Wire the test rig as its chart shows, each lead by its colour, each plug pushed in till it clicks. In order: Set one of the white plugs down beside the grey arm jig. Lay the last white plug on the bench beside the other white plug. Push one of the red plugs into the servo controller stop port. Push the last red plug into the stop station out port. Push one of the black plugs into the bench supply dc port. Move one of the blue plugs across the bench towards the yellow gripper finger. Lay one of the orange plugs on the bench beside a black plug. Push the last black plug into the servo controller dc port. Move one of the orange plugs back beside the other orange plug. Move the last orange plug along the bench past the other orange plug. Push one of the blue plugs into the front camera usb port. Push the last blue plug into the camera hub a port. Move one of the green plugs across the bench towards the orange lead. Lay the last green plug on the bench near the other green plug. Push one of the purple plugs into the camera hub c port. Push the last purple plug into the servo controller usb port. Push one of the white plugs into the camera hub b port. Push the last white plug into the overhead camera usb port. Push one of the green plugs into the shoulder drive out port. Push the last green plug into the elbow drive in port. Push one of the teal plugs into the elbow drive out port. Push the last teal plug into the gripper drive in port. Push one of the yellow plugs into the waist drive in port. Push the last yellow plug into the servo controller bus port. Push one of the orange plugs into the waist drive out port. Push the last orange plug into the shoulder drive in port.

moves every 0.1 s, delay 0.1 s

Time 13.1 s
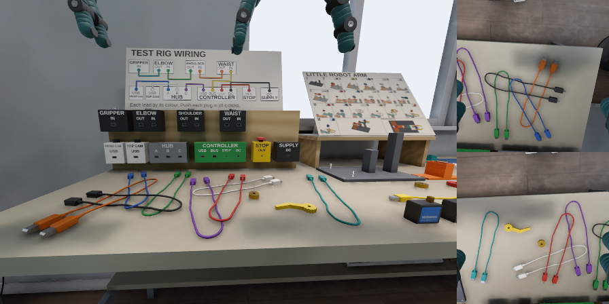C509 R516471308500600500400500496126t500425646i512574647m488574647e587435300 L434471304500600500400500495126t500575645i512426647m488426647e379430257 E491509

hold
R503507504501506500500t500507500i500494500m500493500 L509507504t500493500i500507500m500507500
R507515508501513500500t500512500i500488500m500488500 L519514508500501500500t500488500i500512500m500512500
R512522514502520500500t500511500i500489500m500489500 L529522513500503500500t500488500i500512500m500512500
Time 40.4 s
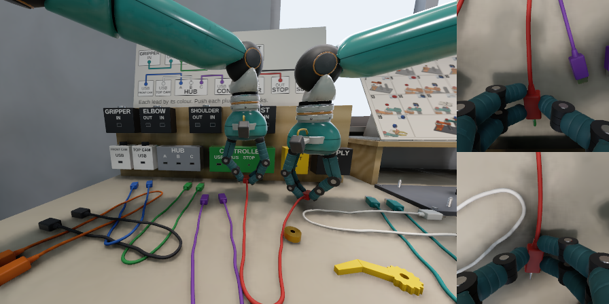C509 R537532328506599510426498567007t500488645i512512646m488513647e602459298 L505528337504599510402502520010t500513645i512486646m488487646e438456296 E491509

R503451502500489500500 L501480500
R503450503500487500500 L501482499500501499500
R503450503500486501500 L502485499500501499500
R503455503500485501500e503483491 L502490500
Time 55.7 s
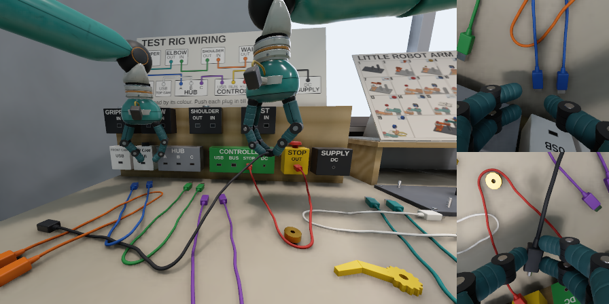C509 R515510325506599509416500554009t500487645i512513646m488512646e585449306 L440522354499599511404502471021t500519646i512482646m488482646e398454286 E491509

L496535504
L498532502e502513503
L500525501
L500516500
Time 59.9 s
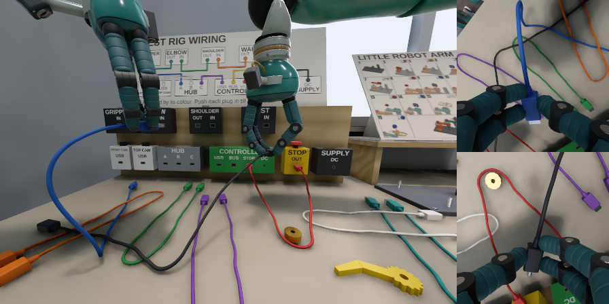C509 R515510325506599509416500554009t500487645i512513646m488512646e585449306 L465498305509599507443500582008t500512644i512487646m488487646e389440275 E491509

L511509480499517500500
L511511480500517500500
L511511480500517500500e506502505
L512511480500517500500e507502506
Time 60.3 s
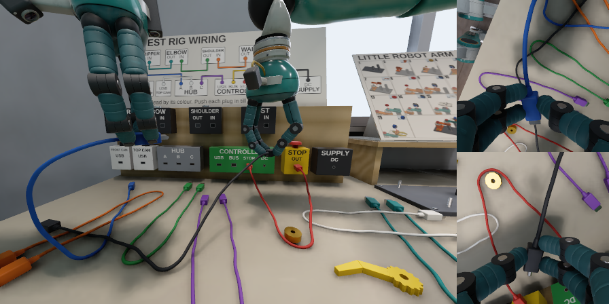C509 R515510325506599509416500554009t500487645i512513646m488512646e585449306 L470502295510599504466500594008t500512644i512487646m488487646e390442277 E491509

L512512480500517500500e507504507
L513514481500517500500
L515515482499517500500
L518516483499517500500
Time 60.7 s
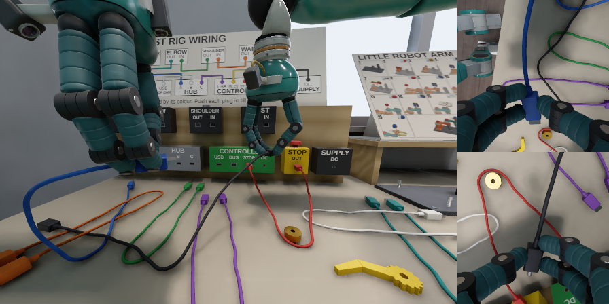C509 R515510325506599509416500554009t500487645i512513646m488512646e585449306 L475508287511599501492500600008t500512644i512487646m488487646e394444280 E491509

L520518485500517499500
L524522487500517499500
L528526490500517500500
L531530491500516500500e537517519
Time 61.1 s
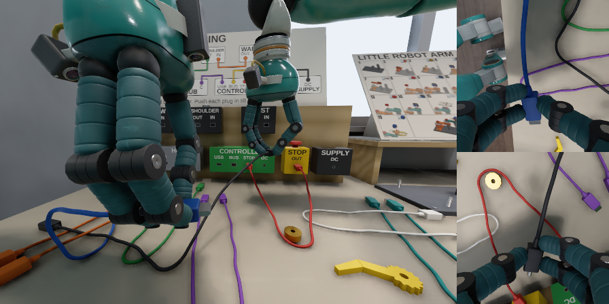C509 R515510325506599509416500554009t500487645i512513646m488512646e585449306 L485517280511599498518500598008t500512644i512487646m488486646e403449287 E491509

L533532491500515500500e539516517
L532531491499510500500t500479489i500516493m500518492e539519514
L530531491t500477487i500519492m500520491
L522528493499500500500t500474485i500521491m500522490
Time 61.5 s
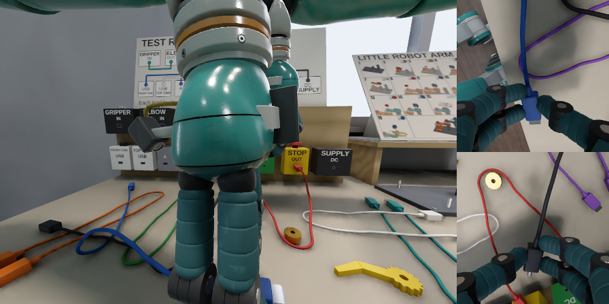C509 R515510325506599509416500554009t500487645i512513646m488512646e585449306 L499531276509599495536502593008t500512644i512487646m488487646e420458295 E491509

L511523496
L503515499t500477487i500519492m500520491
L500506500t500482491i500514494m500515494
hold
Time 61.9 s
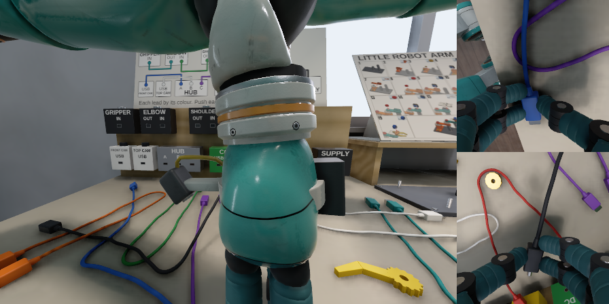C509 R515510325506599509416500554009t500487645i512513646m488512646e585449306 L504539274509599494536502593008t500512644i512487646m488487646e428465297 E491509

L500502500t500479489i500516493m500518492
Lt500477487i500518492m500520491
L500500500t500475486i500519491m500521490
hold
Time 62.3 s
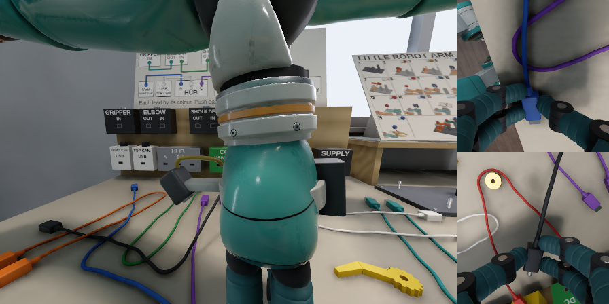C509 R515510325506599509416500554009t500487645i512513646m488512646e585449306 L504539274509599494536502593008t500512644i512487645m488487646e428465297 E491509

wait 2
Lt500477487i500518492m500520491
Lt500487493i500511496m500512495
Lt500501499i500500499m500501499
Lt500508501i500495501m500495500
Lt500508501i500494501m500494500
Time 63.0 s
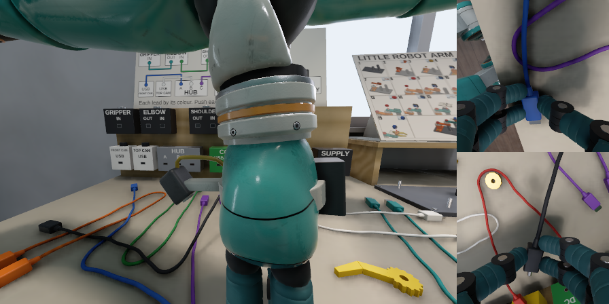C509 R515510325506599509416500554009t500487645i512513646m488512646e585449306 L504539274510599494536502593009t500513644i512487646m488487646e428465297 E491509

Lt500507502i500494502m500494501
Lt500504501m500498500
Li500495501
L500497500m500501500
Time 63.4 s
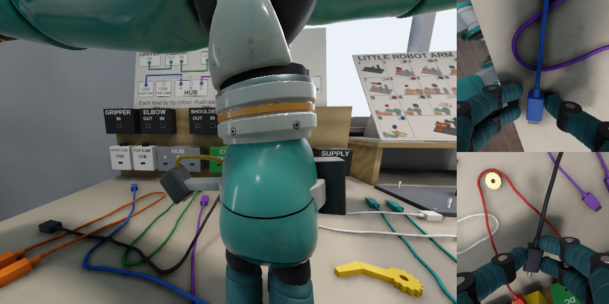C509 R515510325506599509416500554009t500487645i512513646m488512646e585449306 L504539274510599494536502593021t500520645i512483646m488481647e428465297 E491509

L499486500i500496501
L499473500500499500500t500499500i500500501
L499459500500497500500i500502500
L496455500500493500500
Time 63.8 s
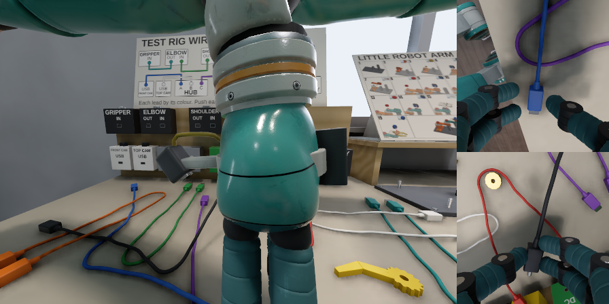C509 R515510325506599509416500554009t500487645i512513646m488512646e585449306 L504535274510599494535502594024t500521646i512479647m488482646e427461296 E491509

L492466501500486500500t500499500
L489481502500479500500e487480493
L486492503500474500500
L485498504500472500500
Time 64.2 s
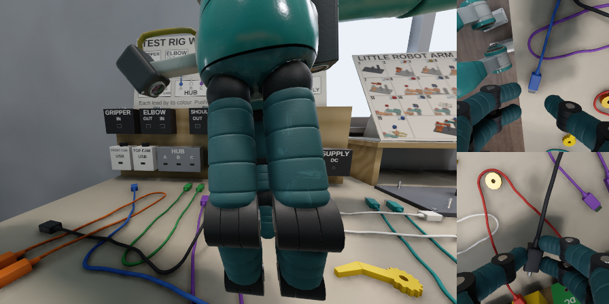C509 R515511325506599509416500554009t500487645i512513646m488512646e585449306 L500519275511599497515502599021t500520646i512481647m488482646e422451293 E491509

L484501503499471500500
L484500503500471500500
L485500503500471500500
L485500503500471500500
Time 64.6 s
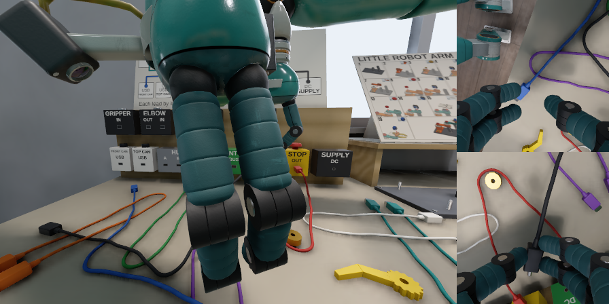C509 R515511325506599509416500554009t500487645i512513646m488512646e585450306 L494519276511599502472502596021t500520646i512481647m488482646e415449291 E491509

L485500503500471500500e487491493
L484500503500471500500
L484500503499471501500
L485500503500471501500
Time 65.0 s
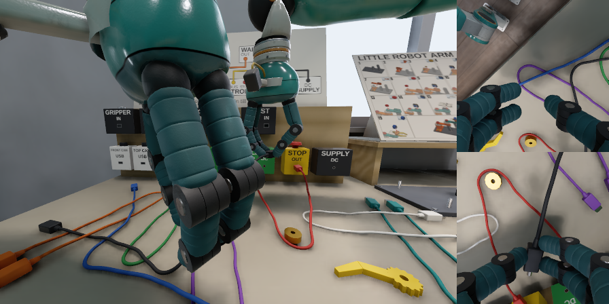C509 R515511325506599509416500554009t500487645i512513646m488512646e585449306 L487518278510599506433502574021t500520646i512481647m488482646e409445288 E491509

L485500503500471500500
L485500503500472500500
L485500504500472500500e492494493
L485500504500471500500e491493493
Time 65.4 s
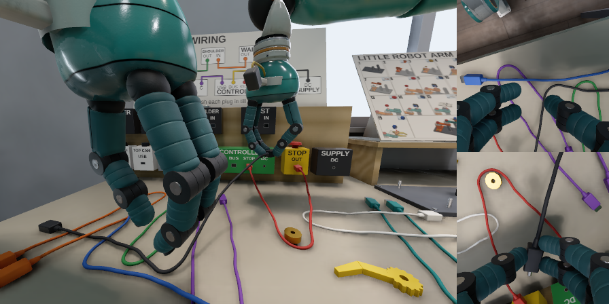C509 R515510325506599509416500554009t500487645i512513646m488512646e585449306 L481518279507599509410502543021t500520646i512481647m488482646e404444285 E491509

L485500503500471500500e491494493
L484500503500471500500
L485500503500471500500
L485500504500471500500
